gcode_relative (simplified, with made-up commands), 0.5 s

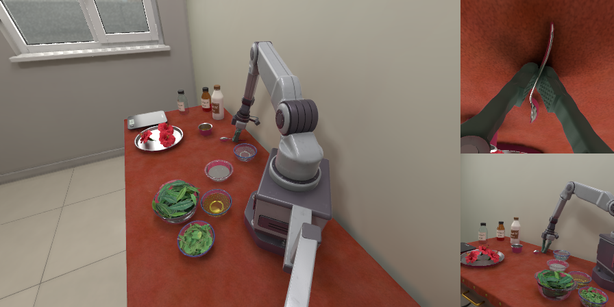R 289 -380 774, 23 8 -97, -29 96 1, 1. Camera 30 380 1318, 28 -73 -62, -94 -35 0

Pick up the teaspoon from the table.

G91 G1 X13.0 Y18.8 Z20.8 A0.9 B-5.9 C6.5 S0.0
